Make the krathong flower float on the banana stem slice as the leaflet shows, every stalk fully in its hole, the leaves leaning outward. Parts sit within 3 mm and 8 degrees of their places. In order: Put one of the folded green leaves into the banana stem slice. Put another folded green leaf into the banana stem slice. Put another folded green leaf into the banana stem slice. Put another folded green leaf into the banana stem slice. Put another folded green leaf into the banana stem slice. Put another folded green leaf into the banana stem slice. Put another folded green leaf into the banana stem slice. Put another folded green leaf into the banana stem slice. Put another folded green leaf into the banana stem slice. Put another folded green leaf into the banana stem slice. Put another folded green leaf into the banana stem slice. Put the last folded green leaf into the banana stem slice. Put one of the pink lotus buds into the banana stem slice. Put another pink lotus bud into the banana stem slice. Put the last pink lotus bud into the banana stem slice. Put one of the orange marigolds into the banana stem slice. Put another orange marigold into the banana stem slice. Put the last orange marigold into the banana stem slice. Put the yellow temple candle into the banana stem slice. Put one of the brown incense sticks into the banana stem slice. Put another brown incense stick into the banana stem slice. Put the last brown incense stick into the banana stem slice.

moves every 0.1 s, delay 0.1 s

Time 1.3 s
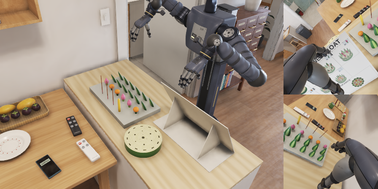C537 R502656604500600500415500448096t515488623i521606624m504606625r487607622l472604602e512599697 L564668503500600500585500552096t515512623i521394624m504394625r487393622l472396602e650666508

hold
R500498500 L500498500
R500492500e500492500 L500492500e500492500
R500485500e500484500 L500485500e501484500
R500478501e500479500 L500478501e500479500
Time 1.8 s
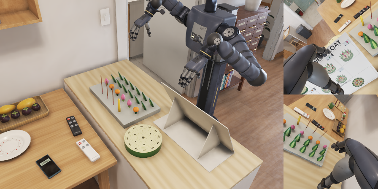C537 R502652604500600500415500448096t515488623i521606624m504606625r487607622l472604602e512595697 L564665503500600500585500552096t515512623i521394624m504394625r487393622l472396602e650663508

R501474501e501478501 L501474501e497478499
R500475500e501479500 L500475500e498479499
R500479500e500480500 L500479500e499480500
R500479500e500479500 L500480500e500480500
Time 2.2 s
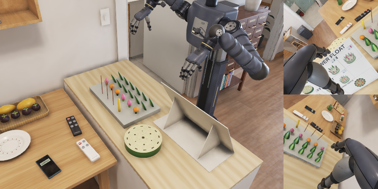C537 R503642604500600500415500448096t515488623i521606624m504606625r487607622l472604602e512586697 L564654503500600500585500552096t515512623i521394624m504394625r487393622l472396602e649654508

R500479500e500479500 L500480500e500479500
R500479500e500480500 L500479500e500479500
R500481500e500480500 L500480500e500480500
R500481500e500480500 L500481500e501480500
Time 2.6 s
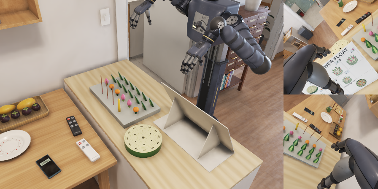C537 R503633604500600500415500448096t515488623i521606624m504606625r487607622l472604602e512577697 L564646503500600500585500552096t515512623i521394624m504394625r487393622l472396602e649645508

R500481500e500480500 L500481500e501481500
R500484500e499481500 L500483500e502481501
R500490500e498485499 L500490501e504485501
hold
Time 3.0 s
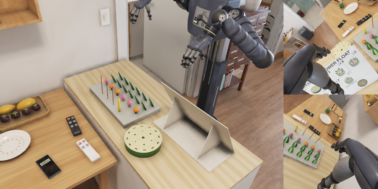C537 R502627604500600500415500448096t515488623i521606624m504606625r487607622l472604602e512570697 L564639503500600500585500552096t515512623i521394624m504394625r487393622l472396602e650637508

hold
hold
hold
L500499500
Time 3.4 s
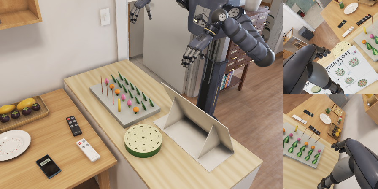C537 R502627604500600500415500448096t515488623i521606624m504606625r487607622l472604602e512569697 L564639503500600500585500552096t515512623i521394624m504394625r487393622l472396602e650637508

hold
Li501500500r500507501l500501500
Li502500500m501500500r500533498l502518507
Lm502500500r502561474l505549500
Li502500500r502555453l507563474
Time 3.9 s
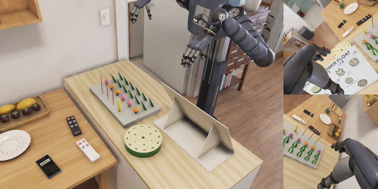C537 R502627604500600500415500448096t515488623i521606624m504606625r487607622l472604602e512569697 L564639503500600500585500552096t515512623i523395624m505394625r486429618l473417609e650637508

Lr504531452l505544455
Lr502506471l503515461
Lr500501488l501501482
Lr500500494l501500493
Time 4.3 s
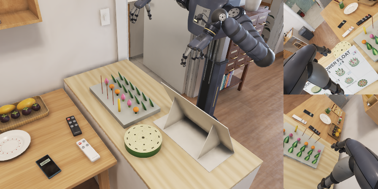C537 R502626604500600500415500448096t515488623i521606624m504606625r487607622l472604602e512569697 L564639503500600500585500552096t515512623i524395624m506394625r490459569l478461564e650637508

Ll501500496 B500500502
B500500507
B500500516
B500500526
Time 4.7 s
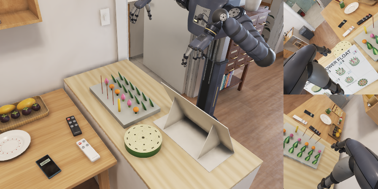C537 R503627602500600500416500446096t515488623i521606624m504606625r487607622l472604602e511569695 L567639502500600500584500554096t515512623i524395624m506394625r490460566l479461560e653637509

L502500499 B500500535
B500500543
R502500499 L502500499 B500500551
B500500557
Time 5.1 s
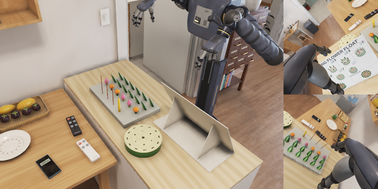C537 R510627587500600500423500436096t515488623i521606624m504606625r487607622l472604602e505569681 L585639496500600500577500564096t515512623i524395624m506394625r490460566l479461560e670637514

B500500564
B500500569
L501499500 B500500574
R501499499 B500500578
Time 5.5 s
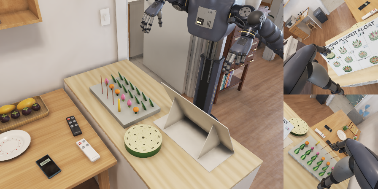C537 R523627566500600500437500422096t515488623i521606624m504606625r487607622l472604602e500569656 L616639492500600500563500578096t515512623i524395624m506394625r490460566l479461560e695636526

B500500581
L501500501 B500500583
L501500501 B500500583
B500500583
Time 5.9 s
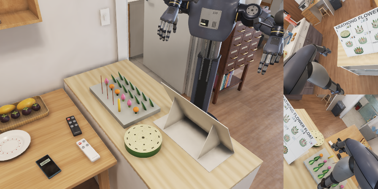C537 R546627544500600500458500409096t515488623i521606624m504606625r487607622l472604602e501569626 L653639495500600500542500591096t515512623i524395624m506394625r490460566l479461560e722636548

B500500582
B500500580
B500500576
B500500572
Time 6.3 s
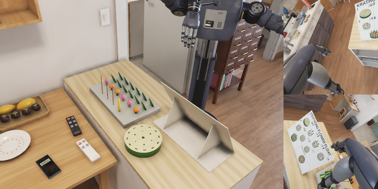C537 R572626529500600500481500402096t515488623i521606624m504606625r487607622l472604602e509569598 L688639507500600500519500598096t515512623i524395624m506394625r490460566l479461560e742636574

B500500567
R499500501 B500500561
L499500500 B500500554
B500500547
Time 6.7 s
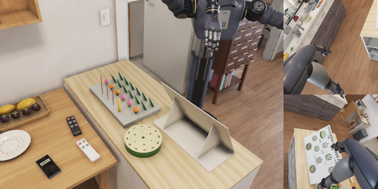C537 R594627522500600500499500400096t515488623i521606624m504606625r487607622l472604602e519569578 L712639521500600500501500600096t515512623i524395624m506394625r490460566l479461560e753636598

R498500500 B500500539
L498499499 B500500530
B500500521
B500500512
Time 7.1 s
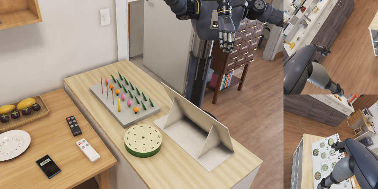C537 R606626519500600500509500400096t515488623i521606624m504606625r487607622l472604602e526569569 L723639530500600500491500600096t515512623i524395624m506394625r490460566l479461560e757637610

R498500500 B503500504
L499500500 B513500500
B528500499
B542500499
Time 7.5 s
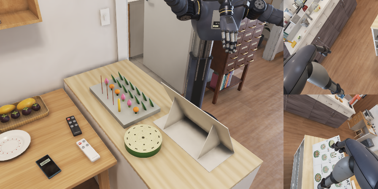C537 R607626516500600499510499400096t515488623i521606624m504606625r487607622l472604602e527569562 L724638527500600499490501600096t515512623i524395624m506394625r490460566l479461560e757637605

B550500499
B551500499
B545500500
B533500500
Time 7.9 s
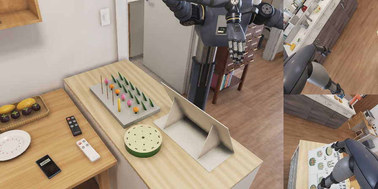C537 R609627491500600501510501400096t515488623i521606624m504606625r487607622l472604602e529569542 L727640503500600501490499600096t515512623i524395624m506394625r490460566l479461560e759637584

B516500500
B504500497
B499500493
B499500486
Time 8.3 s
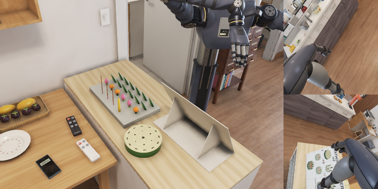C537 R608626490500600500509500400096t515488623i521606624m504606625r487607622l472604602e529569539 L726639500500600500491500600096t515512623i524395624m506394625r490460566l479461560e760637579

B500500479
R499502496 L499502495 B500500472
L498501497 B500500467
L498499501 B500500461
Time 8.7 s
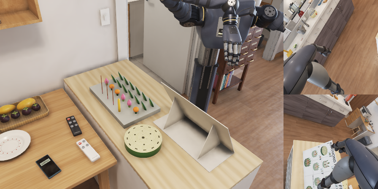C537 R599627490500600500501500400096t515488623i521606624m504606625r487607622l472604602e523569546 L717639491500600500499500600096t515512623i524395624m506394625r490460566l479461560e756637569

B500500455
R499499502 L499499501 B500500450
B500500445
B500500440
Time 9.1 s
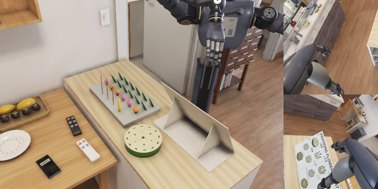C537 R581626496500600500487500401096t515488623i521606624m504606625r487607622l472604602e514569562 L698639480500600500513500599096t515512623i524395624m506394625r490460566l479461560e748637550

B500500435
B500500431
R499499502 B500500427
L499499501 B500500424
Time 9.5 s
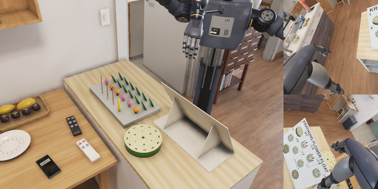C537 R558626508500600500467500406096t515488623i521606624m504606625r487607622l472604602e506570586 L669639468500600500533500594096t515512623i524395624m506394625r490460566l479461560e732637526

B500500421
B500500419
B500500417
R500500501 B500500415
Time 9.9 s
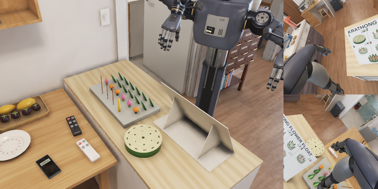C537 R534627527500600500445500416096t515488623i521606624m504606625r487607622l472604602e502570615 L632639461500600500555500584096t515512623i524395624m506394625r490460566l479461560e708637503

B500500414
B500500413
B500500413
B500500414
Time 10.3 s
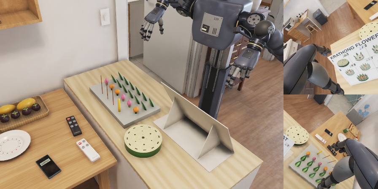C537 R515627553500600500426500433096t515488623i521606624m504606625r487607622l472604602e507570646 L593639465500600500574500567096t515512623i524395624m506394625r490460566l479461560e677637485

B500500415
B500500416
B500500417
B500500420
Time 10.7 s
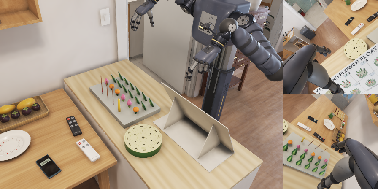C537 R503627582500600500411500454096t515488623i521606624m504606625r487607622l472604602e518570675 L557639477500600500589500546096t515512623i524395624m506394625r490460566l479461560e643637476

B500500423
B500500426
B500500430
B500500434
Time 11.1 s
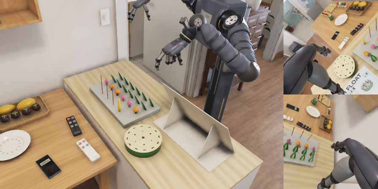C537 R499627610500600500403500475096t515488623i521606624m504606625r487607622l472604602e535570697 L528639496500600500597500525096t515512623i524395624m506394625r490460566l479461560e612637476

B500500438
B500500443
B500500448
L501500499 B500500454
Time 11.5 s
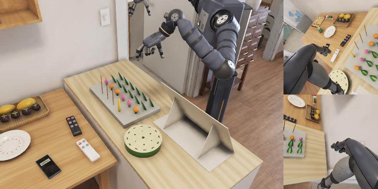C537 R500627632500600500400500492096t515488623i521606624m504606625r487607622l472604602e550570711 L509639514500600500600500508096t515512623i524395624m506394625r490460566l479461560e588637480

B500500459
R500500499 B500500465
B500500471
R500500499 L501500499 B500500478
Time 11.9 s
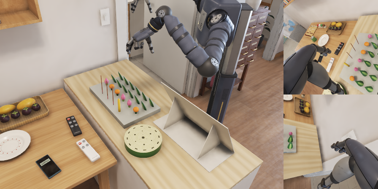C537 R503627645500600500400500503096t515488623i521606624m504606625r487607622l472604602e561570719 L499639527500600500600500497096t515512623i524395624m506394625r490460566l479461560e574637485

B500500484
R500499498 B500500490
L501500499
hold
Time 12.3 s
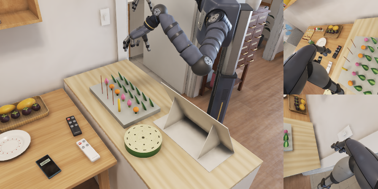C537 R504626649500600500400500506096t515488623i521606624m504606625r487607622l472604602e564569720 L497639531500600500600500494096t515512623i524395624m506394625r490460566l479461560e570637486

hold
hold
hold
R509500507 Lt500495501i500508501m500505500
R518500513 L500500501t500488501i500515501m500512500
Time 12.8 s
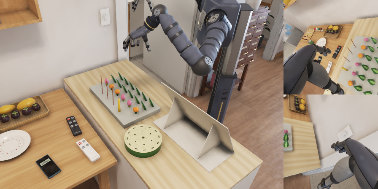C537 R504626649500600500400500506096t515488623i521606624m504606625r487607622l472604602e565570722 L497639531500600500600500494096t515512623i524395624m506394625r490460566l479461560e570637486

R523499515 L498503505i500514500m500512500
R523499515 L496507510t500487500i500511500m500512500
R522500516 L493512514500499500500t500487500i500512500m500512500
R521501515 L490516517499497500500t500486500i500513500m500512500
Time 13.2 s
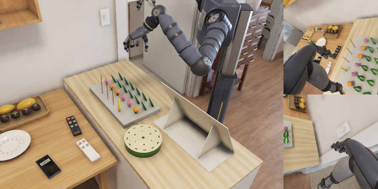C537 R514626655500600500400500506096t515488623i521606624m504606625r487607622l472604602e573572729 L496641534500600500600500494072t515497624i524412625m506409625r490460566l479461560e568639488

R521501515e520505516 L486522522498495499500t500487500i500512500m500512500
R522500515 L483527529498493499500t500489500i500512500m500512500
R522500515 L480533535497490499500t500490500i500512500m500512500
R521500514 L478537540497487498500t500491500i500505500m500512500
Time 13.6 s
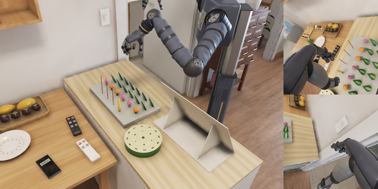C537 R523626662500600500400500506096t515488623i521606624m504606625r487607622l472604602e581575736 L489651544502600498600498503041t515482624i524428626m506424625r490460566l479461560e558646497

R512500510 L475539543497486497500t500491500i500505500m501505500
R504500504 L474541544496485498500t500497500i500503500m501505500
L473542544496485498500t500497500m500503500
L474542544497485497500m500502499l500500499
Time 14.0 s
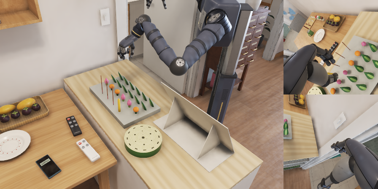C537 R527626665500600500400500506096t515488623i521606624m504606625r487607622l472604602e584577739 L479669562507600493597495524024t515474624i524435626m507433625r490460566l479461560e544654517

L475542544497485497500t501489497i499506498m499505498r500500498l500500498
L475542544497486497500t500497500i500502500m500502500r500500501l500500499
L476542543498486497500t501492498i499504499m500504499r500500499l500500499
L479542540498487497500t500502501i500498501m500499501r500500501l500500501
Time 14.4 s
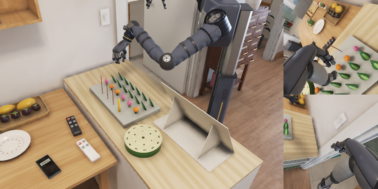C537 R527626665500600500400500506096t515488623i521606624m504606625r487607622l472604602e584577739 L468686581514599491589491545015t516468623i523439625m506437625r490460565l479461559e535658541

L484540533498489498500t499503501i500497501m500498501
L489537526499492499500r500500501
L496533518500495500500
L501528512t500501500e502505513
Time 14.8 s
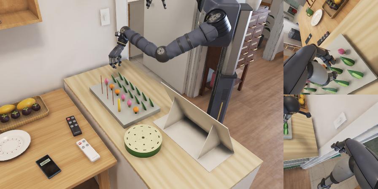C537 R527627665500600500400500506096t515488623i521606624m504606625r487607622l472604602e584577739 L462703594519598491581490557019t515470624i523436626m506436625r490460566l478461560e533659559

L502517505
L500506501
hold
hold
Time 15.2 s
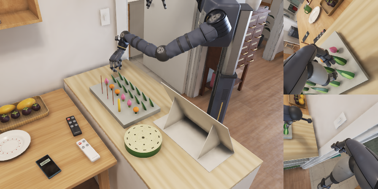C537 R527626665500600500400500506096t515488623i521606624m504606625r487607622l472604602e584578739 L462709597518598492581490558019t515470624i523436626m506436626r490460566l478461560e533660560

R500500500
Le496493496
Le492485492
Le490482491
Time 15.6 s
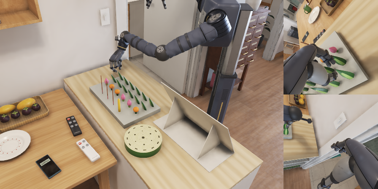C537 R527626665500600500400500506096t515488623i521606624m504606625r487607622l472604602e584577739 L462709597518598492581490558020t515470624i523436626m506436626r490460566l478461560e532657559

Le490482492
L500499500e491481493
Le491479495
Le492479496
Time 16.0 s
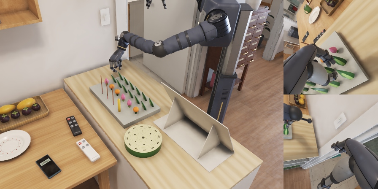C537 R527626665500600500400500506096t515488623i521606624m504606625r487607622l472604602e584577739 L462709597518598492581490558020t515470624i523436626m506436626r490460566l478461560e528649556

Le493481497
hold
hold
hold
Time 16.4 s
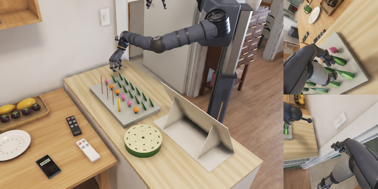C537 R527626665500600500400500506096t515488623i521606624m504606625r487607622l472604602e584577739 L462709597518598492581490558020t515470624i523436626m506436626r490460566l478461560e526644555

L503507502t500499500i500502500m500501500
L505515503500500499500t501493499i500505499m500504499r500500499l501500499
L506520505t500497500i500503499m500503499r500500501l501500500
L506520505t501493498i500505498m500504498r500500499l500500499
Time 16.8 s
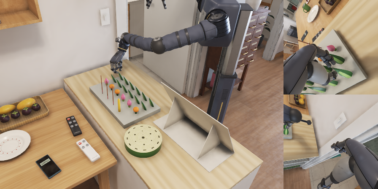C537 R527626665500600500400500506096t515488623i521606624m504606625r487607622l472604602e584577739 L464714598519598492581489558012t515466624i523440625m506438625r490460566l479461559e527647557

L506519504t500502500i500499500m500499500r500500501l500500501e502506505
L505515503t500495499i500502500m500502500r500500499l500500499
L504511503t501490497i499504499m500505499r500500497l501500497
L503508502t501486496i499507498m500507498l501500497
